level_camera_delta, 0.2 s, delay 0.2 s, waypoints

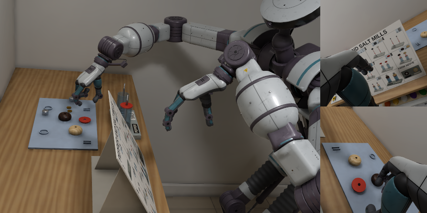R -212 739 1561, 0 100 0, -73 0 -68, 34, tips 24 20 139, 23 96 141, 8 54 93. L 164 557 1125, 0 100 0, 95 0 31, 119, tips 22 14 152, 30 -130 154, 6 -130 154. Base. Camera 809, 6 42 91, 99 -13 0

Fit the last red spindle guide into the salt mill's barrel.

R500508489500500500501t500500499i500500499m500500499 L500500500 B501500500
